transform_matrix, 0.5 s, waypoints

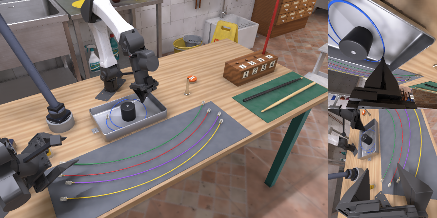R 234 -210 158, 16 78 -60, 77 -48 -42, 75. L 277 189 62, 27 -15 -95, 42 91 -2, 0. Camera 651 -559 695, -27 73 -63, 94 35 0
right matrix: 0.616 0.771 0.161 0.234 0.395 -0.480 0.783 -0.210 0.681 -0.419 -0.600 0.158; gripper: 0.075
left matrix: -0.864 0.423 0.274 0.277 0.397 0.906 -0.146 0.189 -0.310 -0.018 -0.951 0.062; gripper: 0.000

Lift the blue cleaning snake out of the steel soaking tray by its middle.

left matrix: -0.706 0.489 0.512 0.224 0.357 0.870 -0.339 0.095 -0.611 -0.056 -0.789 0.230
